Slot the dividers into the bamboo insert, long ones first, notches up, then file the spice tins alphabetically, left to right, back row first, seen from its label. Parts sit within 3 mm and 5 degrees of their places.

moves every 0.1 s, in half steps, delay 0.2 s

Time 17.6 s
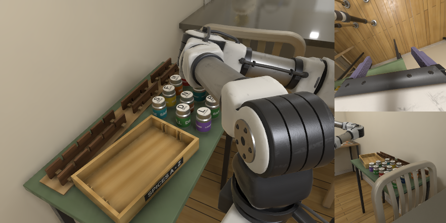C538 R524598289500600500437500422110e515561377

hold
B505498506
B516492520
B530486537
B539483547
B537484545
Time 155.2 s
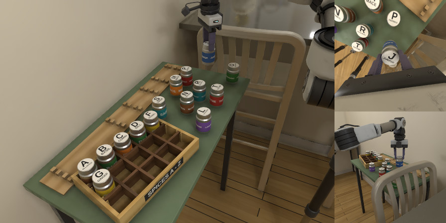C538 R531603473501600501475499597043e619556449

R440500403498504501500
R440500403498504501500
R440500403501504502500
R443500404500504500500
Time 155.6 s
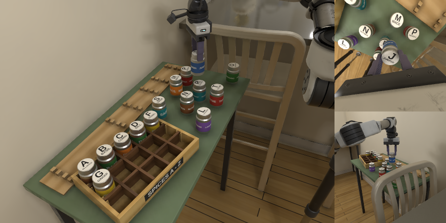C538 R519603453501600501478499597043e610552451

R442500402498504501500
R440500403498504501500
R440500403500504500500e414504506
R441500405500506500500e408520507
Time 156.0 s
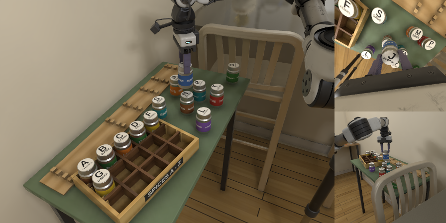C538 R507603432501600501481499598043e597548452

R441500405e407510498
R440498403498504501500
R441498400498504501500
R442500402498504501500e401504477
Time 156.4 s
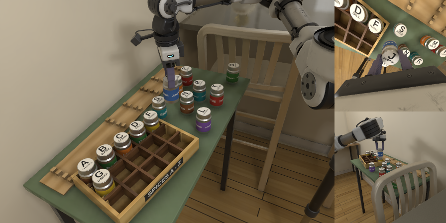C538 R495603412501600501484499599043e578549453

R441500405501504502500e395524475
R441500405501504502500
R442500402500504500500
R442498402498506501500
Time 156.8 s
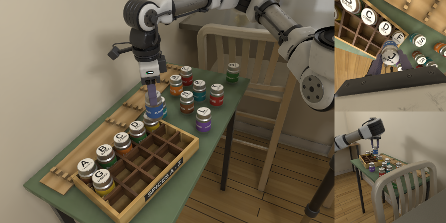C538 R482603392501600501487499599043e557549448

R441498405
R444502410498504501500
R451506417
R461508433
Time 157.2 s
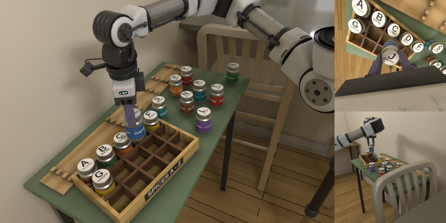C538 R470603372501600501490500600043e537548436

R468512449
R480514468
R491514485
R498510497
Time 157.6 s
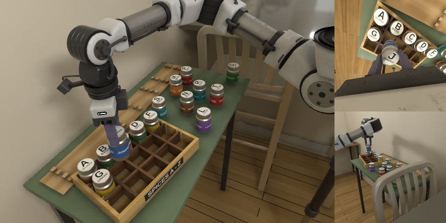C538 R462605358500600500491500600043e525549426

hold
hold
R500498500
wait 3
R500512500
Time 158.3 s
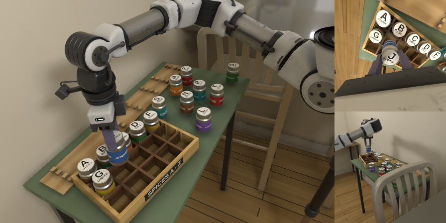C538 R462607357500600500491500600043e523550424

R498526501
R498542501
R498550501
R500548500
R500542500
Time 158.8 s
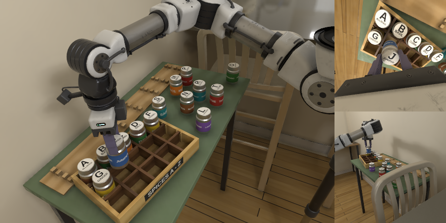C538 R461611358500600500491500600043e523552425

R500538500
R500536500
R500536500
R500534500
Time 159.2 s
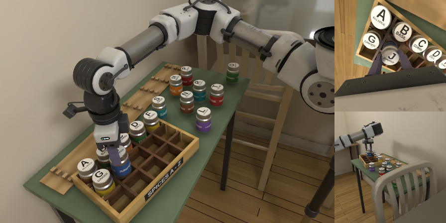C538 R461621358500600500491500600043e522556425

R500526500
R500516500502500499515
hold
hold
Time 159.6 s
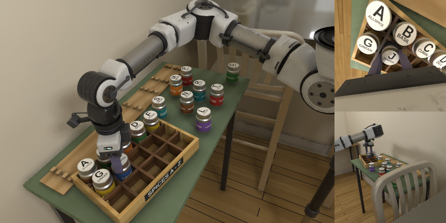C538 R461628358500600500491500600043e521559426

hold
hold
R500500500
hold
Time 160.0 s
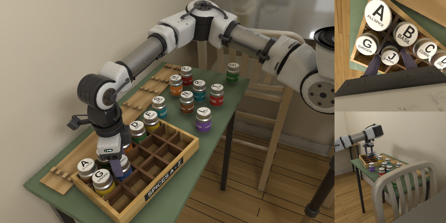C538 R461629358501600501491499600058e520559425

hold
R500486500
R501470502
R511454510
R527446521
R551456541500498500500
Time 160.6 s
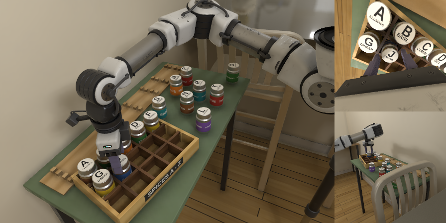C538 R462625358501600501491499600058e521558425

R571474557500496500500
R584490568500496500500e583496569
R588498570499494498500
R588502570499494498500
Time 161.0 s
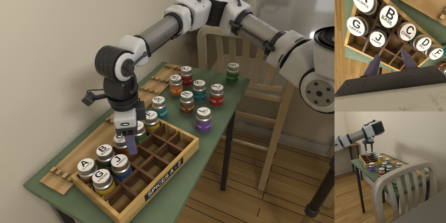C538 R473617367500600501489499599058e531553433

R588502570500494500500
R588500570
R588500570499496498500
R588500570501494497500
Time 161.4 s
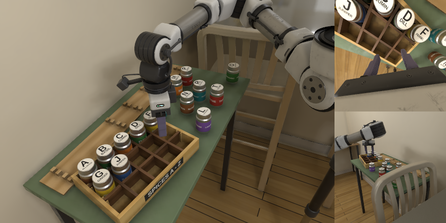C538 R492617382500600501485499599058e551553446

R588502570501494497500
R583504566502496499500
R575508560500496500500
R560512548
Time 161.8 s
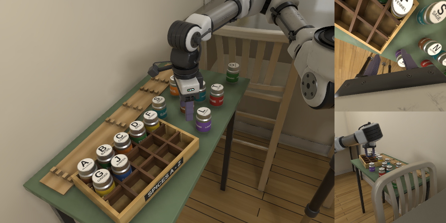C538 R510617396501600500482500598058e576554454

R545518535
R525518522
R511516510
R502510503
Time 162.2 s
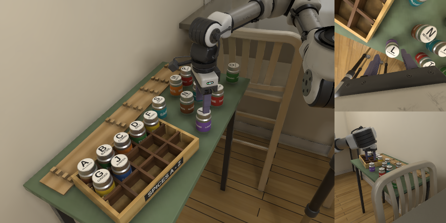C538 R521620406500600500480500598058e596558455

hold
hold
R500500500
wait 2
R501512502
R501524502
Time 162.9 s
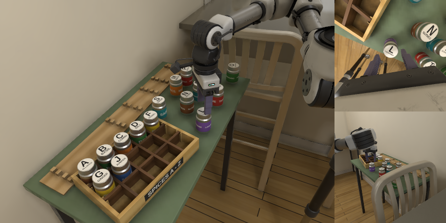C538 R522622406500600500480500598058e598559456

R501536502
R500538500502500499476
R500530500
R500518500
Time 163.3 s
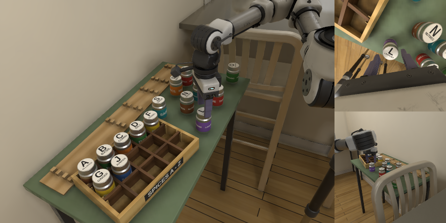C538 R522626407501600500481500598058e598561456

R500508500
R500504500
hold
hold
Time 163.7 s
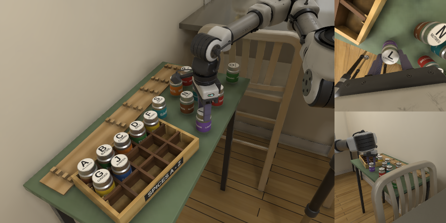C538 R522630407501600501481499598043e597563456

R500492500
R500474500e507496500
R500444500
R499418498
R493404493
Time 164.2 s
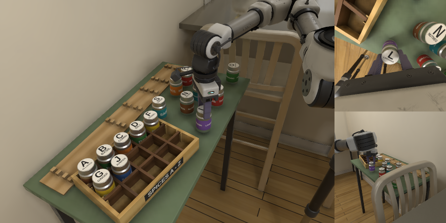C538 R522627407501600501481499598043e597562456

R481404484500502500500
R456424466500504500500
R432448450499504498500
R416472439497504499500
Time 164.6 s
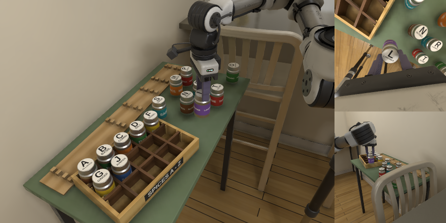C538 R519607404500600501482499598043e596554454

R411488435498504501500e378496486
R412498434499506503500e375518483
R412502434e380512473
R412502437500504500500e390494460
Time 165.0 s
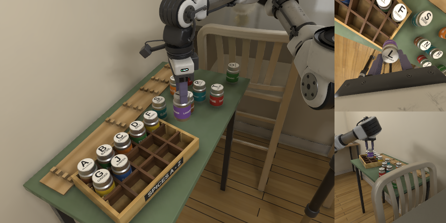C538 R502602392501600500485500599043e574547451

R413500436500504500500e398490453
R418502440501506502500
R427504446
R440510457498502501500
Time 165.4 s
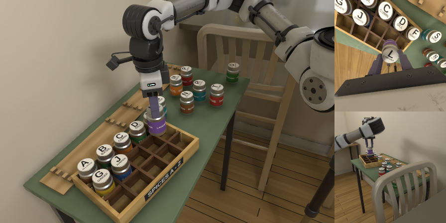C538 R484602378502600500488500599043e550548444

R454512467
R472514482
R488514491
R496508498
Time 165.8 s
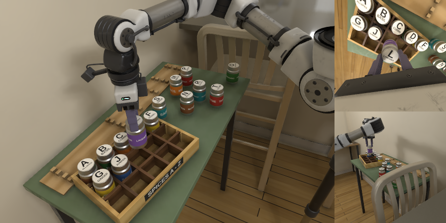C538 R473604370501600500489500599043e536548435

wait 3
R500500500
hold
hold
R499512503500502500500
R499526503
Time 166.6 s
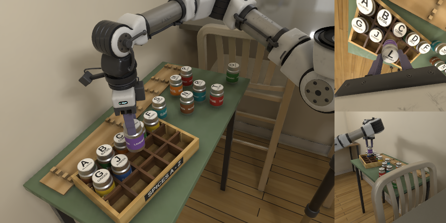C538 R472606369501600500489500599043e534549435

R500538500500502500500
R500544500501502502500
R500544500
R500540500
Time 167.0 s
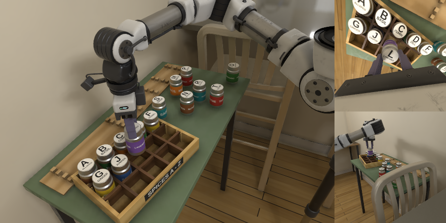C538 R472611370501600500491500600043e534551435

R500538500
R500536500
R500534500
R500532500
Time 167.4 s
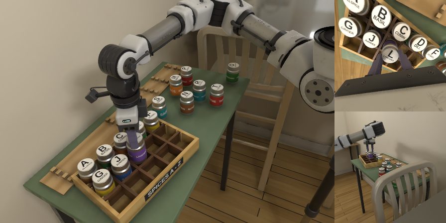C538 R472620370500600501491500600043e533554436

R500524500
R500516500500500500515
hold
R500504500
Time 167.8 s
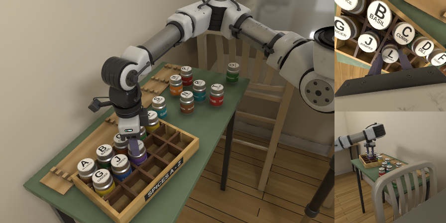C538 R472626370500600500491500600043e532557436

hold
hold
hold
hold
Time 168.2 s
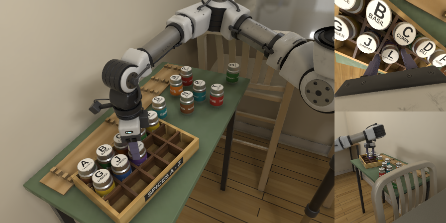C538 R471627370500600500491500600058e532558436

hold
R500486500
R502470503
R509456525
R516452553500498500500
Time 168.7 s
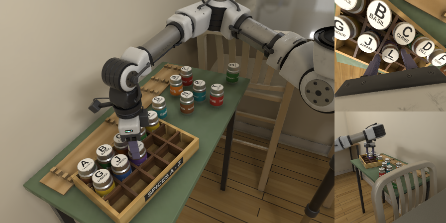C538 R472625370500600500491500600058e532557436

R524464581500494500500
R532484600499490498500
R535496610499488498500
R535498610500486500500e584516545
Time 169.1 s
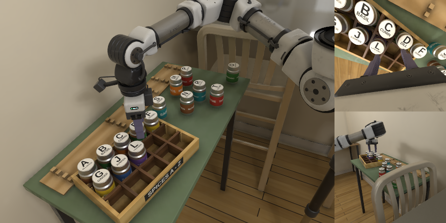C538 R475617382500600500489500599058e541553441

R535500610502486499500e580518538
R535502610502486499500
R535500610502488499500
R535500610500488500500
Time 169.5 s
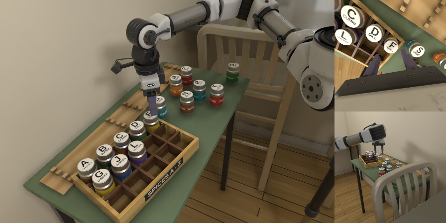C538 R483617405501600500479500598058e559556450

R535500610500486500500
R536500612502486499500
R535500610502488499500
R534500608502488499500
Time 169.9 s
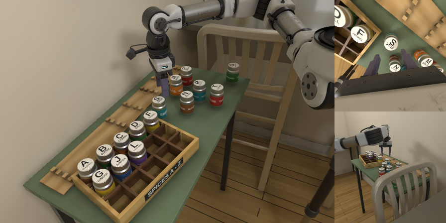C538 R490617428500600500469500595058e575559455

R534502604500488500500
R531506596500490500500
R525512579502494499500
R519516557502496499500
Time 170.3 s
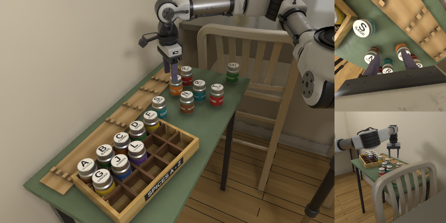C538 R497617451500600500461500592058e586561457

R511518533
R505518516
R501510506
hold
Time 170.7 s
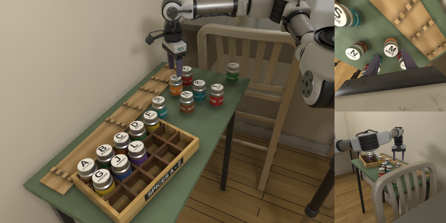C538 R500620461501600501459500591058e591564457

hold
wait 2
R499512498
R499526498
R500536500
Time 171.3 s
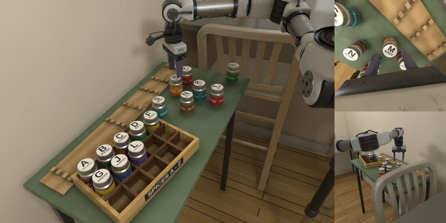C538 R500621462501600501459499591058e591564457

R500538500500500500476
R500530500
R500520500
hold
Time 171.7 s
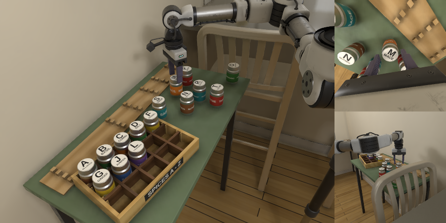C538 R500628462501600501459499591058e591567458

R500506500
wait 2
R500494500
R500476500
R500446500
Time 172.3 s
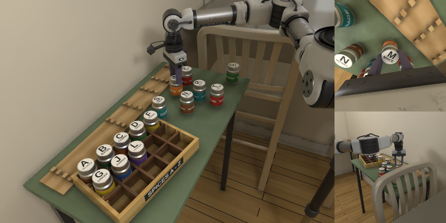C538 R500630462501600501459499591043e591568458

R502420499
R499404491500502500500
R495404477499506498500
R488422451499510498500
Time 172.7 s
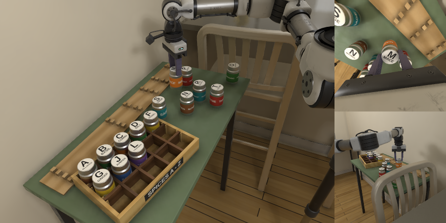C538 R500618461501600501459499591043e591563457

R482444424500512500500
R477468406500512500500
R476486400500512500500e466486495
R475498398500512500500
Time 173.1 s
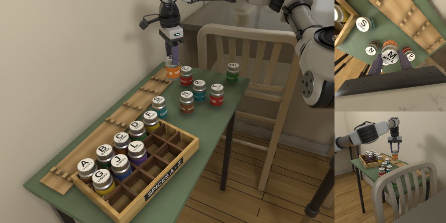C538 R497603449501600501466499594043e588554455

R474500396498512501500
R474498396498512501500
R475500395498512501500
R475500395500512500500
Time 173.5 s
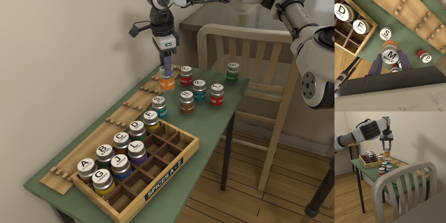C538 R492602428501600501474499597043e580551453

R474500396500512500500
R474500396498512501500e428512486
R475500398498514501500e425520485
R477502406498512501500
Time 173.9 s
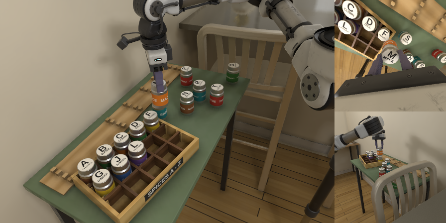C538 R487602406501600501483499599043e568546450

R481504416500508500500
R484510432500504500500
R487514449
R492514468
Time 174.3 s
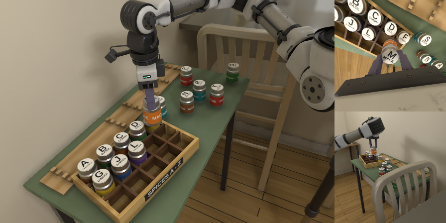C538 R483603387501600501490499600043e554548446

R498512485
R500508496
hold
hold
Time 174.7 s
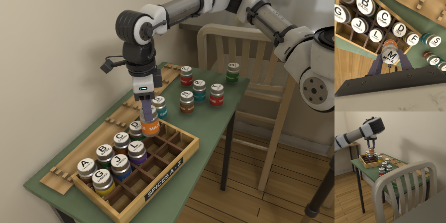C538 R481606381501600500490500600043e548548443

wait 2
R498512501
R498526501
R500542500
R501550502
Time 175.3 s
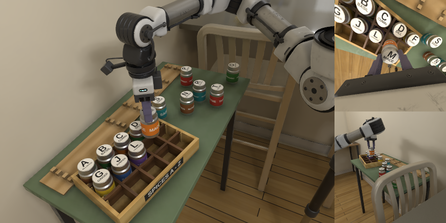C538 R481608381501600500490500600043e548548443

R501548502
R500542500
R500538500
R499536498
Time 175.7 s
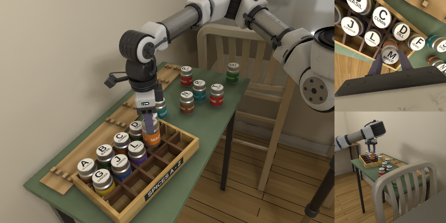C538 R481617382501600500490500600043e547552444

R500536500
R500534500
R500526500
R500516500501500502515
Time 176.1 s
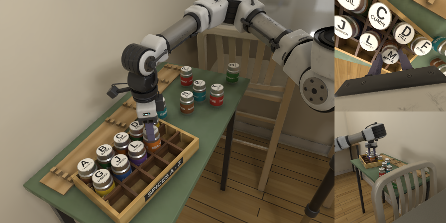C538 R481625382501600500490500600043e545556444

hold
R500502500
hold
hold
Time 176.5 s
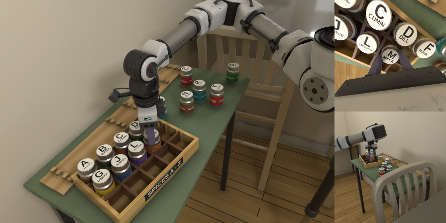C538 R481628381500600501490499600048e545557445

hold
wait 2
R500486500
R502470503
R511454517
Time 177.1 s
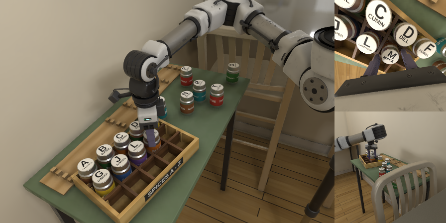C538 R481628381500600501490499600058e545557445

R522450536
R537462564500498500500
R549480587
R557492599499496498500
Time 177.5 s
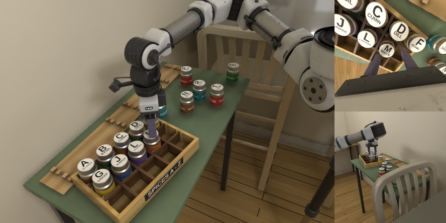C538 R483620385500600501490499600058e550553446

R559498600499496498500e604516532
R558500598501496497500e600518525
R557502599502496499500
R553502594
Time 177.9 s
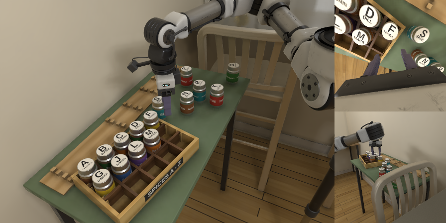C538 R494617404500600500488500599058e571554453

R550506584500496500500
R540512569
R530518552
R517518532
